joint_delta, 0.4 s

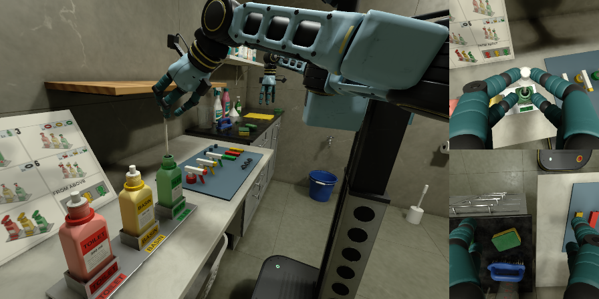R joints 154 90 -138 127 -80 102 129, 348 -347 255, 0 0 -100, 0 100 0, 112, tips 19 -66 131, 19 66 131, -19 66 131, -19 -66 131. L joints 97 122 -80 137 -87 59 -82, 393 411 305, 69 -9 -71, -14 -99 -1, 8, tips 19 13 131, 19 -11 131, -19 -15 131, -19 17 131. Torso joints 767. Base. Camera 70 795 376, 39 -86 -34, -90 -43 4

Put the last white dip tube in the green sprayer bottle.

R501499499500500500500500 L438518322514345326512492t500495499i500509497m500500500r500499500
